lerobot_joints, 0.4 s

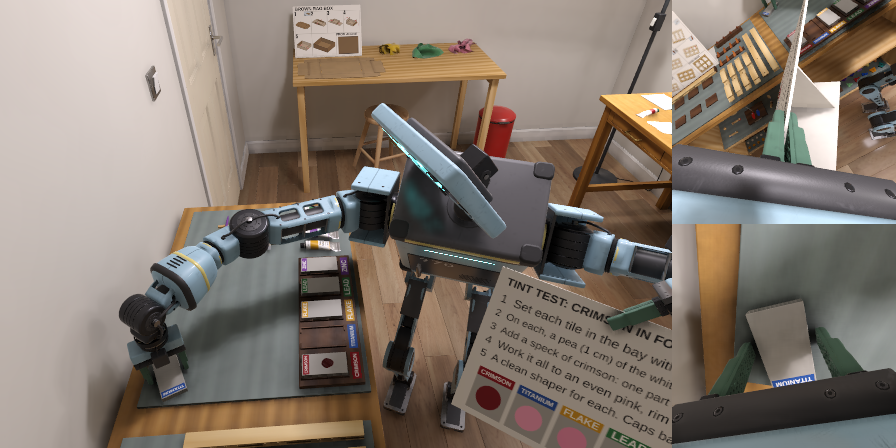R joints 133 54 -107 41 -79 86 118, 594 -611 27, 0 0 -100, -74 68 1, 73. L joints 154 71 -75 103 -41 83 -67, 443 265 367, 18 -75 -64, -84 22 -49, 3. Torso joints 258. Base. Camera 1049 -22 972, -74 -25 -63, -32 95 -1
{"right_j1.pos": 133.2, "right_j2.pos": 54.4, "right_j3.pos": -107.2, "right_j4.pos": 40.9, "right_j5.pos": -78.6, "right_j6.pos": 86.0, "right_j7.pos": 117.9, "right_grip.pos": 66, "left_j1.pos": 153.7, "left_j2.pos": 70.5, "left_j3.pos": -74.8, "left_j4.pos": 102.8, "left_j5.pos": -41.4, "left_j6.pos": 83.3, "left_j7.pos": -67.5, "left_grip.pos": 3, "t1.pos": 258.0, "forward.pos": 0.0, "left.pos": 0.0, "turn_left.pos": 0.0}

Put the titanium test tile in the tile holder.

{"right_j1.pos": 133.2, "right_j2.pos": 54.4, "right_j3.pos": -107.2, "right_j4.pos": 40.8, "right_j5.pos": -78.5, "right_j6.pos": 86.0, "right_j7.pos": 117.9, "right_grip.pos": 57, "left_j1.pos": 153.7, "left_j2.pos": 70.6, "left_j3.pos": -74.7, "left_j4.pos": 102.9, "left_j5.pos": -41.4, "left_j6.pos": 83.2, "left_j7.pos": -67.6, "left_grip.pos": 4, "t1.pos": 258.0, "forward.pos": -0.2, "left.pos": 0.0, "turn_left.pos": 0.0}
